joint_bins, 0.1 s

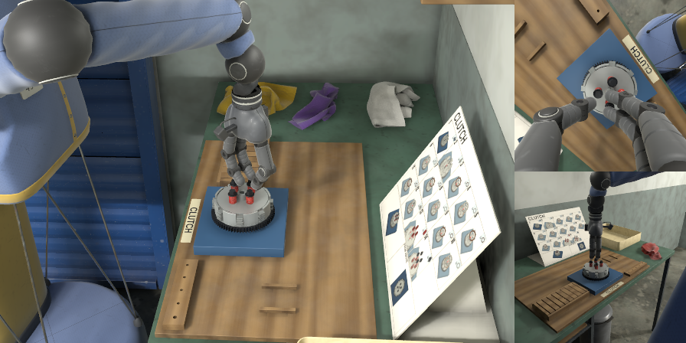R joints 122 30 -114 116 -72 21 26, 677 -105 944, 1 0 -100, -83 55 0, 12, tips 0 -18 177, 15 17 178, -15 16 178. Torso joints 553. Base. Camera 1049 -1318 1805, -23 80 -56, 96 26 -3

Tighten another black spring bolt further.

130 126 125 128 131 129 92 21 128 128 128 128 128 128 128 128 128 128 128 128 128
